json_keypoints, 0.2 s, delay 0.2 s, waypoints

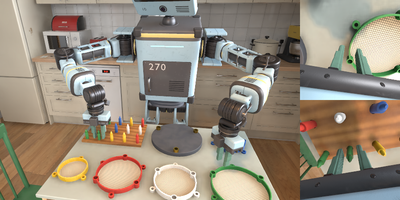R 447 -280 141, 0 0 -100, -1 100 0, 30. L 560 248 162, 0 0 -100, 86 50 0, 26. Base. Camera 1178 65 673, -90 -13 -41, -14 99 0
{"right": {"points": [447.0, -279.1, 261.3, 447.3, -304.7, 141.4, 446.7, -254.4, 141.2]}, "left": {"points": [560.3, 248.1, 281.6, 580.5, 260.0, 161.7, 540.5, 236.7, 161.6]}, "base": [0.0, 0.0, 0.000]}

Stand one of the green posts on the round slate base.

{"right": {"points": [446.7, -279.6, 262.4, 447.1, -289.7, 142.4, 446.8, -269.4, 142.4]}, "left": {"points": [560.5, 247.9, 281.1, 580.6, 259.8, 161.2, 540.6, 236.5, 161.1]}, "base": [-0.1, 0.0, 0.000]}
